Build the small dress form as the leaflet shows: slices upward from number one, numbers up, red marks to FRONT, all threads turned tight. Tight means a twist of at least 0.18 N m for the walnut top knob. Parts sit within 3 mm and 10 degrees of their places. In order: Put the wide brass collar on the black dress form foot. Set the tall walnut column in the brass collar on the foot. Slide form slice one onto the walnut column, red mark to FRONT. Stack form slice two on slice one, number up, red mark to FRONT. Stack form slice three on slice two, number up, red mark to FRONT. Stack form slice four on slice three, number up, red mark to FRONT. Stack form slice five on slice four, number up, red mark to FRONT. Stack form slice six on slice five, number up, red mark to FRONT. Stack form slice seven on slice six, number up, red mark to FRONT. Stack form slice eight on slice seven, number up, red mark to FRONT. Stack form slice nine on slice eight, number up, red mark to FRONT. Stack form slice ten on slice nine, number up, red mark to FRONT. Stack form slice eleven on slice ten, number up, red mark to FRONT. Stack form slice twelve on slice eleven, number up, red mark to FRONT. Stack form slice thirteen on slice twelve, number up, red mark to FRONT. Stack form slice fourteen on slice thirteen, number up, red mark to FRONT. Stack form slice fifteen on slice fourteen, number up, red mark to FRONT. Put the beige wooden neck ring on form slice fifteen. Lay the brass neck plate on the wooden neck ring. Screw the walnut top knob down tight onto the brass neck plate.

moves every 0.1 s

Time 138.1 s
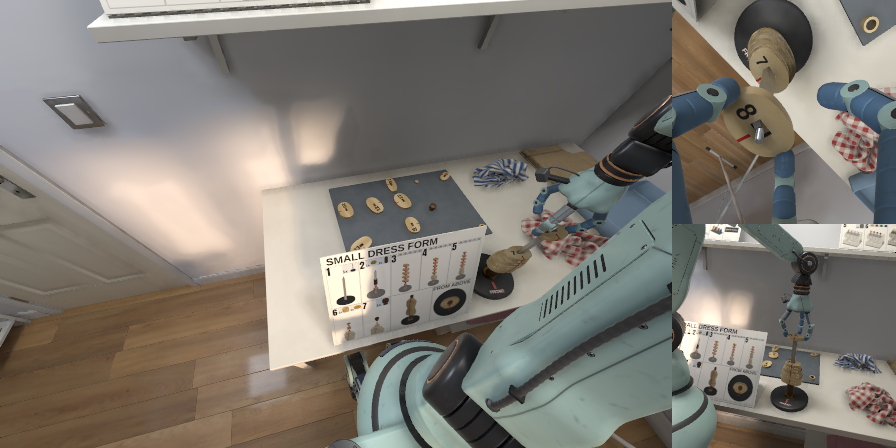C556 R624610325500600500582500557066t500456646i531518646m462522646e565511273

R500519503483500498500
R500520503483500498500
R500521502484500499500
R500523502486500499500
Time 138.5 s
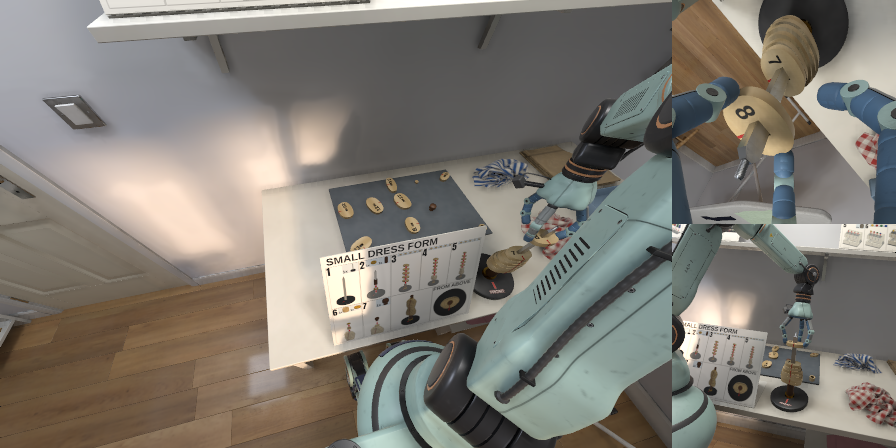C556 R624620325502596473582514555067t500456646i531518646m462522646e572517285

R500529501491501499500
R500533501
R500530500501500500500
R500523500503499500500
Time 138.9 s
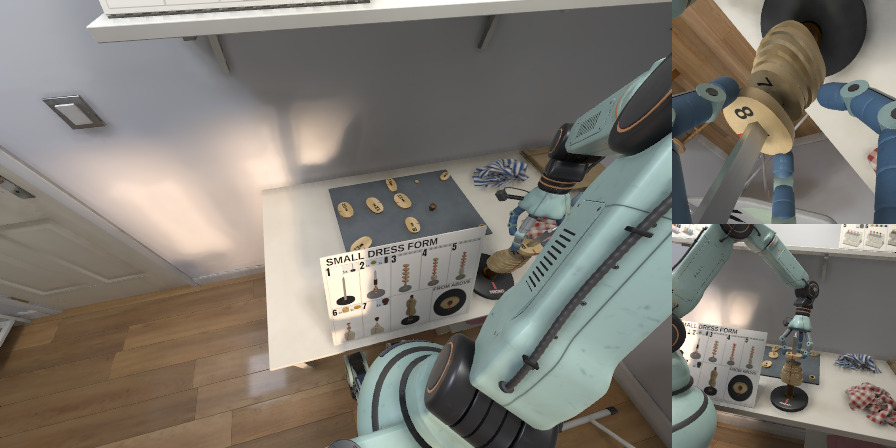C556 R624632325503594465583517553067t500456646i531518646m462522646e576523292

R500516500
R500508501t500505500m504495500
R500504500t500502500m501499500
Rt500499500i501501500m499501500
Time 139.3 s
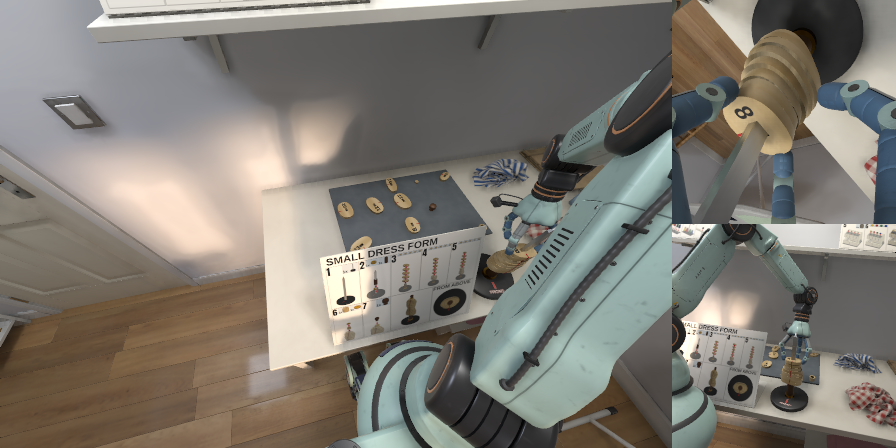C556 R624637325503594467583516554068t500455647i531518646m461522647e577524293

Rt500497500i503502500m498502500
Rt500495500i505503500m496502500
Rt500492500i512507501m493504500
Rt500496500m496502500
